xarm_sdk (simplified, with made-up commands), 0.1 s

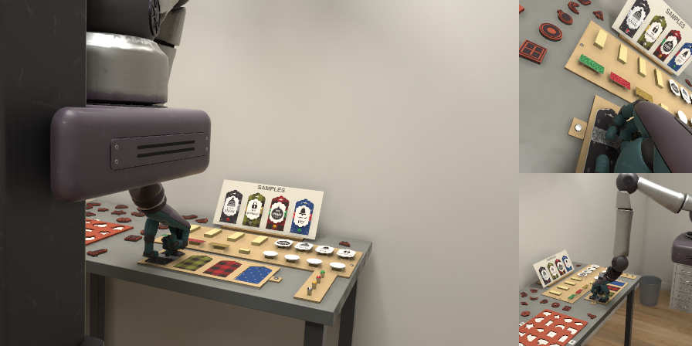R 458 176 1, -8 2 -100, 97 -21 -8, 11, tips 18 29 106, 17 66 109, 6 44 74, -10 40 66, -22 39 60. Base. Camera -393 -373 348, 92 36 -15, 37 -93 6
arm.set_servo_cartesian([457.8, 176.3, 0.6, -175.5, 0.1, 77.8])
arm.set_gripper_position(99)
arm.move_thumb(17.6, 28.6, 106.3)
arm.move_index(17.2, 66.1, 109.3)
arm.move_middle(6.4, 43.6, 74.0)
arm.move_ring(-9.5, 40.4, 66.3)
arm.move_little(-21.6, 38.7, 60.1)
base.move(0.0, 0.0, 0.0)

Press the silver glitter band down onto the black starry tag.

arm.set_servo_cartesian([480.5, 163.2, 20.7, -176.1, 0.0, 80.8])
arm.set_gripper_position(108)
arm.move_thumb(17.6, 28.4, 106.6)
arm.move_index(16.9, 67.9, 110.8)
arm.move_middle(6.5, 43.9, 73.3)
arm.move_ring(-9.5, 40.4, 66.4)
arm.move_little(-21.4, 38.7, 60.2)
base.move(0.0, 0.1, 0.0)
